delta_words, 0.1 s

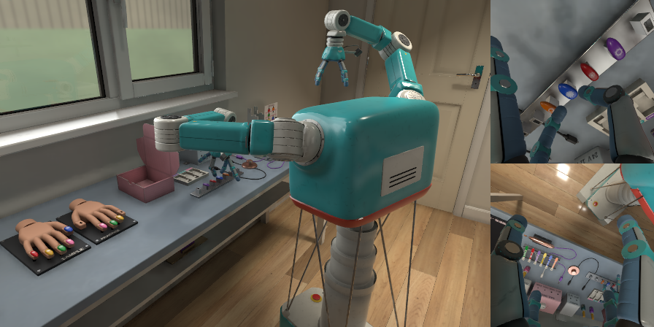R 329 188 1310, 0 100 0, -82 0 -57, 126, tips 0 -73 123, 72 0 123, 0 72 123, -72 0 123. L -99 511 1174, -12 99 7, -59 -1 -81, 25, tips 0 19 123, 93 0 111, 0 -19 123, -96 0 108. Base. Camera 560, 0 37 93, 100 0 0

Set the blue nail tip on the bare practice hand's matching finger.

L down 11 open 1t500500500i503500497m500500500r500500500
